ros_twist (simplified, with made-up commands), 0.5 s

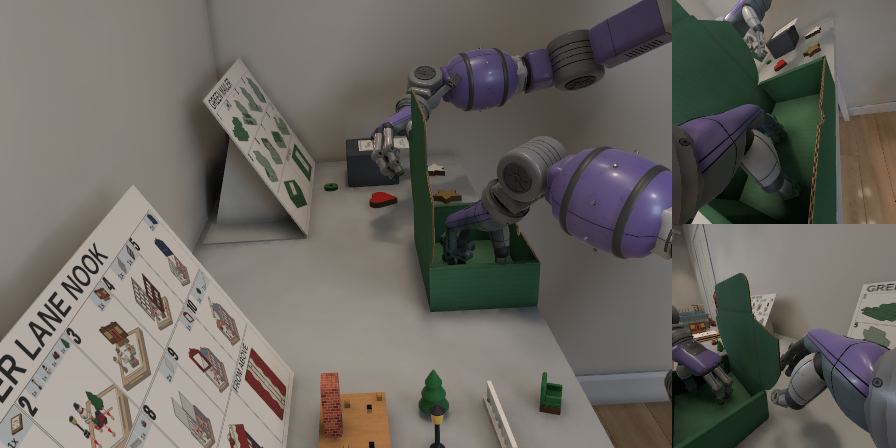R 604 -196 898, -11 68 -73, 84 46 30, 29, tips 15 25 124, 24 69 125, 6 69 125, -10 40 66. L 519 -6 797, 1 0 -100, -56 83 -1, 69, tips 14 -5 124, 24 -89 126, 6 -89 125, -10 -40 66. Base. Camera 707 864 1273, 2 -92 -40, -100 1 -7

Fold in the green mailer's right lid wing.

right_twist: {linear: {x: 0.000, y: 0.000, z: 0.002}, angular: {x: 0.00, y: 0.00, z: 0.00}}
right_gripper: {position: 0.029}
right_thumb: {thumb_x: 0.000, thumb_y: 0.000, thumb_z: 0.000}
right_index: {index_x: 0.000, index_y: 0.000, index_z: 0.000}
right_middle: {middle_x: 0.000, middle_y: 0.000, middle_z: 0.000}
right_ring: {ring_x: 0.000, ring_y: 0.000, ring_z: 0.000}
left_twist: {linear: {x: 0.000, y: 0.000, z: 0.000}, angular: {x: 0.00, y: 0.00, z: 0.00}}
left_gripper: {position: 0.068}
left_thumb: {thumb_x: 0.000, thumb_y: 0.000, thumb_z: 0.000}
left_index: {index_x: 0.000, index_y: 0.000, index_z: 0.000}
left_middle: {middle_x: 0.000, middle_y: 0.000, middle_z: 0.000}
left_ring: {ring_x: 0.000, ring_y: 0.000, ring_z: 0.000}
cmd_vel: {linear: {x: 0.000, y: 0.000}, angular: {z: 0.000}}
